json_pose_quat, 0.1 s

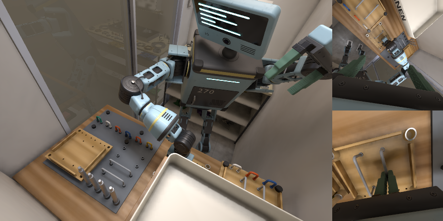R 494 -189 62, 1 0 -100, -44 -90 0, 6. L 497 10 583, 3 -43 -90, 22 -88 42, 110. Base. Camera 852 -291 780, -72 2 -70, -7 99 10
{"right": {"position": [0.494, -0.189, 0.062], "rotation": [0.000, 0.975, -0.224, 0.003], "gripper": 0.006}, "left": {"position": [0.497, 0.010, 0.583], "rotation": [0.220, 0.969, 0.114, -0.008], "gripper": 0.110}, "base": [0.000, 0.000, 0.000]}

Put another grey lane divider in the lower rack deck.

{"right": {"position": [0.494, -0.189, 0.061], "rotation": [0.001, 0.975, -0.224, 0.002], "gripper": 0.000}, "left": {"position": [0.498, 0.009, 0.582], "rotation": [0.220, 0.969, 0.114, -0.009]}}
